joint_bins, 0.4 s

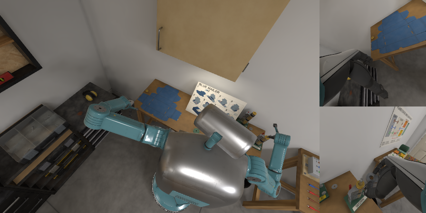R joints 2 42 25 120 15 -96 80, 416 -538 214, 42 8 -91, 18 -98 0, 17, tips 17 24 107, 17 67 108, 7 44 63. L joints 32 121 -64 122 78 -26 38, 285 526 192, -17 -4 -98, -95 -26 17, 96, tips 15 12 123, 21 -106 124, 4 -106 125. Torso joints 374. Base. Camera -232 159 1149, 55 15 -82, 32 -95 4

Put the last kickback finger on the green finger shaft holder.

148 120 101 124 90 95 163 4 128 128 128 128 128 128 128 128 128 128 128 128 128 128 128 128 255 128 128 128 128 128 128 128 128 128 128 128 128 128
